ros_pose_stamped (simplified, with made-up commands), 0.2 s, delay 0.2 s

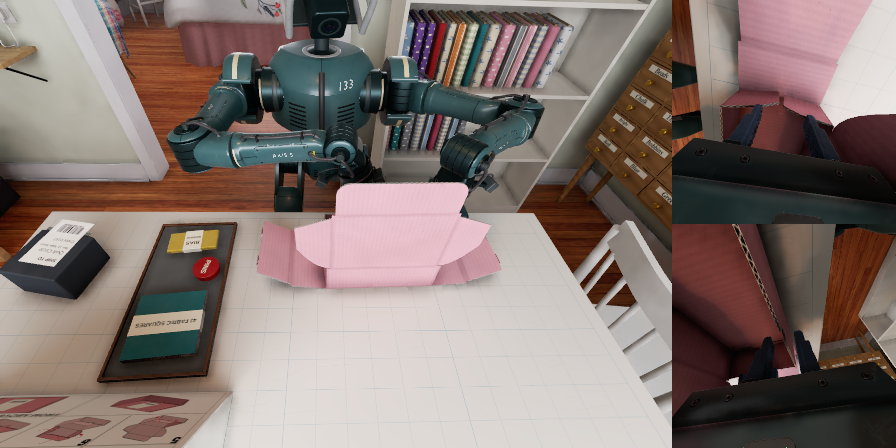R 405 135 78, 0 47 -88, -100 0 0, 30. L 482 239 81, 1 0 -100, 100 0 1, 58. Base. Camera 902 3 584, -67 4 -74, 3 100 3
right_pose: {position: {x: 0.4054, y: 0.1346, z: 0.0780}, orientation: {x: -0.685, y: 0.688, z: 0.172, w: 0.169}}
right_gripper: {position: 0.0296}
left_pose: {position: {x: 0.4816, y: 0.2387, z: 0.0807}, orientation: {x: 0.707, y: 0.707, z: 0.006, w: 0.003}}
left_gripper: {position: 0.0583}
base: {forward: 0.0000, left: 0.0000, turn_left: 0.000}

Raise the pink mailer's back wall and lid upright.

right_pose: {position: {x: 0.4248, y: 0.0695, z: 0.1216}, orientation: {x: -0.565, y: 0.790, z: 0.180, w: 0.157}}
left_pose: {position: {x: 0.4833, y: 0.2378, z: 0.0727}, orientation: {x: 0.707, y: 0.708, z: 0.003, w: 0.002}}
left_gripper: {position: 0.0577}
base: {forward: -0.0001, left: -0.0002, turn_left: 0.000}
